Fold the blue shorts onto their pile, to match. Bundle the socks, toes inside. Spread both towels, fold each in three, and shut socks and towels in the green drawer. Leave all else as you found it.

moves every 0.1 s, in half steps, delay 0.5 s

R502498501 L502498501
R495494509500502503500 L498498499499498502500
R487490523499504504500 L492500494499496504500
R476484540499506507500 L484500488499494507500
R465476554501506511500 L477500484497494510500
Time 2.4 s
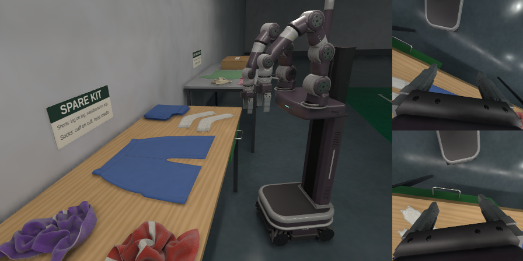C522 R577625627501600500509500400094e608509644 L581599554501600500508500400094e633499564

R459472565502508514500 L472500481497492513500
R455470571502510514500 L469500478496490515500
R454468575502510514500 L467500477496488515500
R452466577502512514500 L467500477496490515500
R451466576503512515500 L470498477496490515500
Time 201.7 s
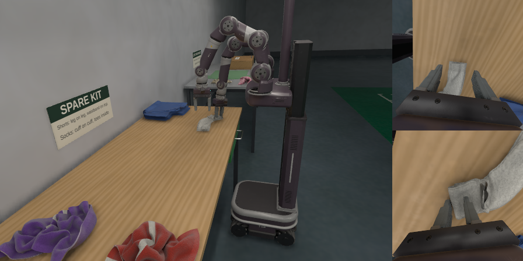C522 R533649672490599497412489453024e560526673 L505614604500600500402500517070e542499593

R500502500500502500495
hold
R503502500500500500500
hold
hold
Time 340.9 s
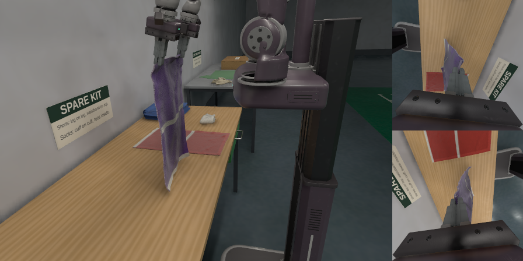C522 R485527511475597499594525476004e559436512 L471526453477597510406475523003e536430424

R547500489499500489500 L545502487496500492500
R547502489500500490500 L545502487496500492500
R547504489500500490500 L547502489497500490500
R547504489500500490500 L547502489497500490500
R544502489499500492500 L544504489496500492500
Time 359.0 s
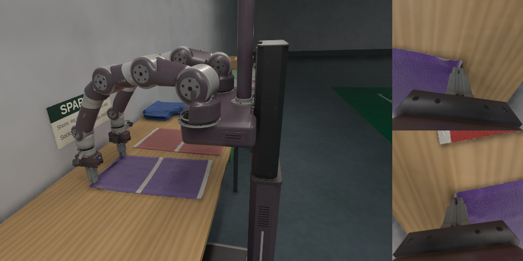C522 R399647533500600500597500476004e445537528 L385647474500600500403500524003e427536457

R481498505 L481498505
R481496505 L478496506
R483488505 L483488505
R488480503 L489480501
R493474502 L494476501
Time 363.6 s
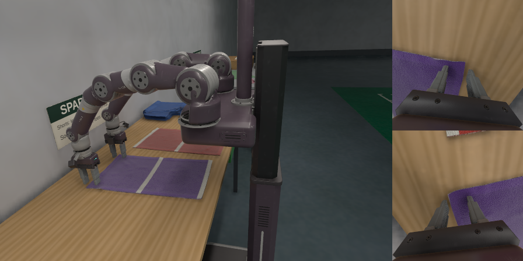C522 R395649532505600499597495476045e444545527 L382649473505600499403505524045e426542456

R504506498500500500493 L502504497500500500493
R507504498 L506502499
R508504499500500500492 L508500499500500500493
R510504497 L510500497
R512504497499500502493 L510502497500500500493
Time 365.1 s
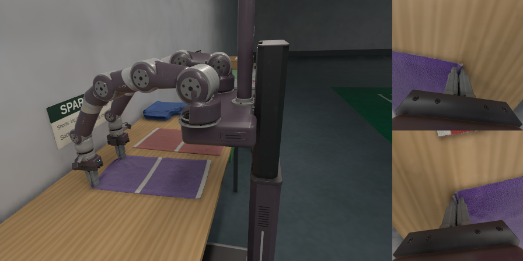C522 R398650531504600498597496476007e444543527 L386650473505600499403505524007e427541456

hold
hold
hold
R506506499
hold
R506504499
L504504498
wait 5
R506506499
hold
hold
R506504499
hold
hold
hold
R506506499
hold
R506504499
hold
hold
hold
R506506499
hold
R506504499 L504506498
hold
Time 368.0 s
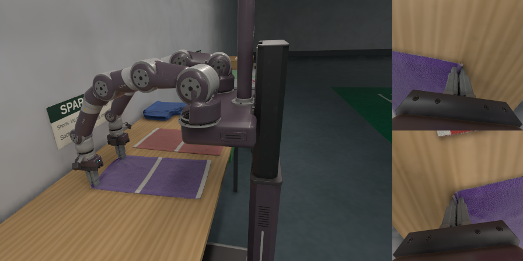C522 R398650531504600498597496476007e444543527 L386651473505600499403505524007e427541456

L504504498
hold
R506506499
hold
L504504498
R506504499
hold
hold
hold
R506506499
hold
hold
R506504499
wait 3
R506496499501500498500 L507494498
R507488498 L507484498499502502500
R507474498 L507472498
R507462498502500501500 L508460499500500503500
R511456499502500504500 L512452497501500506500
R515452497502500507500 L517452495502500507500
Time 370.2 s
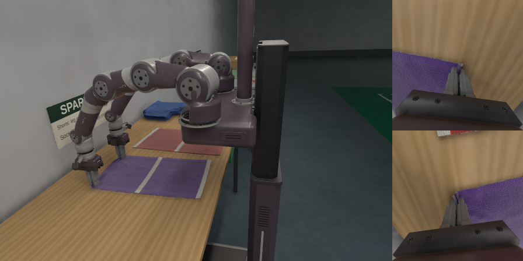C522 R398650531504600498597496476007e444543527 L386650473505600499403505524007e427541456

R518452496501500508500 L521454493504500508500
R518456496501498508500 L522456494504500508500
R521460496501500508500 L525460494502500507500
R522466494501500508500 L525466494502500507500
R519474495501500508500 L522472494502500507500
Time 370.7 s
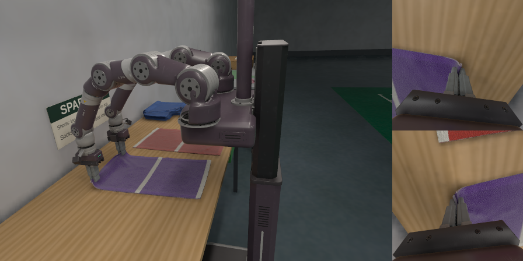C522 R400642531502600500597498475007e445530526 L388641472501600499403501525006e428527456

R515480497501500506500 L517480495503500505500
R510488497 L510490497
hold
hold
hold
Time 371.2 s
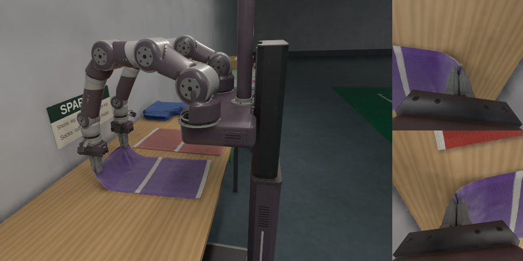C522 R405631530494600501597506476007e449516525 L394631471494600502403493525006e432514455

hold
hold
B493500500
B479499500
B464498500
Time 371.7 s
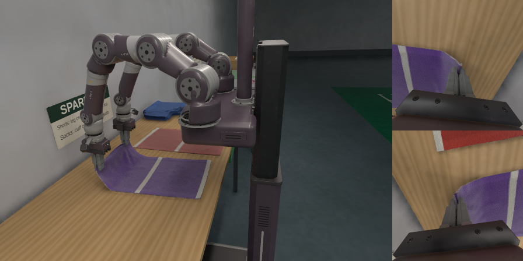C522 R407629529492600501597508476007e450515525 L395629470492600504403492524006e433512454

B452498499
B445498499
B442498499
B445497500
B452498500
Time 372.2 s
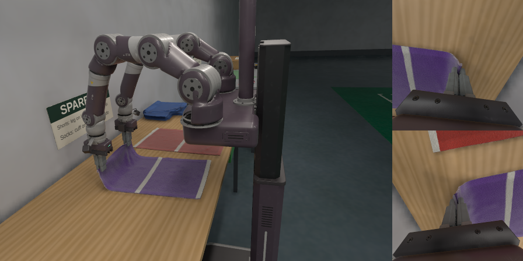C522 R414630528493600501597507476007e458514524 L402630469493600503403492524006e441511453

B464498500
B479499499
hold
hold
hold
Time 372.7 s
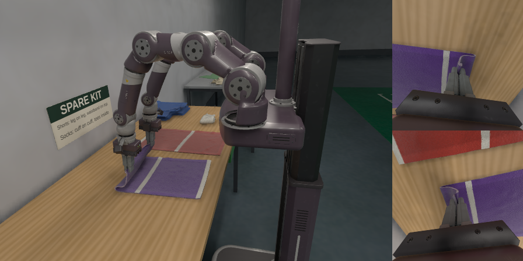C522 R444629522492600501597508476007e486515518 L432629463492600504403491525006e469512447

hold
hold
hold
hold
hold
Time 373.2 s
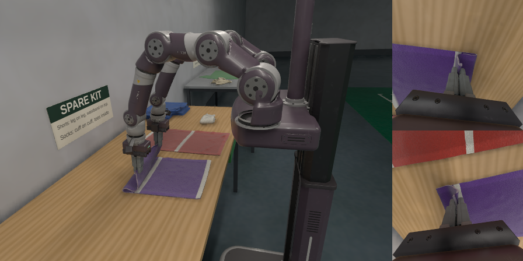C522 R448630521493600501597507475007e491515517 L436630462493600503403492525006e474512446

hold
hold
hold
R507502498501500506500 L507502498502500507500
R510510497500500513500 L511510496504500511500
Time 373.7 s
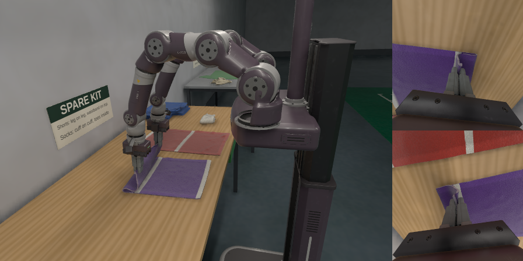C522 R449629521492600501597508475007e492515517 L437629462492600504404492525006e474512446

R511516496502500520500 L517516495508498516500
R517520495502500524500 L519520492508498522495
R518524494502498527500 L520524490509498525500
R518526496503498528500 L521526493510500526500
R518528496502500527500 L521530493510500526500
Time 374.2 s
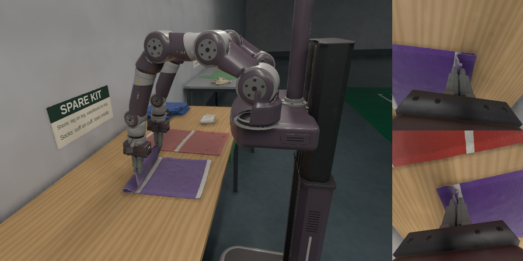C522 R449631521488599501596512475007e492514517 L438631462489599505404488525006e475512446

R517530498502500527500 L519530495510500526500
R514530498502500527500 L517530495510500523500
R512528497502500524500 L512528497508500522500
R510522497501500518500 L508522496508500519500
R506514499502500514500 L507516498506500512500
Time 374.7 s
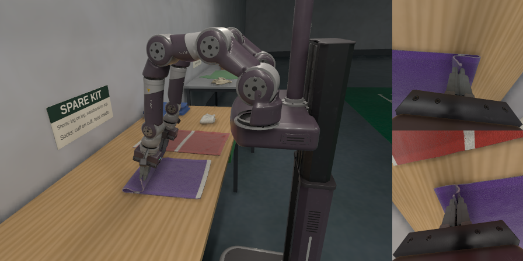C522 R453638520465594503591535477007e494518516 L443638460468594514409465522004e476516446

R504508501502500507495 L504508498502500507500
hold
hold
R503498500
hold
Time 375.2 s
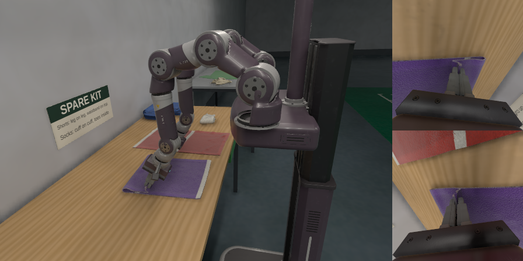C522 R456645519448585504583551477007e494527516 L445645460452586520416449519004e476526446

hold
R504496501499502502500 L504496498502500501500
R507494501500502503500 L508494496
R511494499500500503500 L512494494502500504500
R514492498499500504500 L515494494
R514494498 L518496494502500504500
R516498500502502504500 L518498494
R513502500502500504500 L512500494502498504500
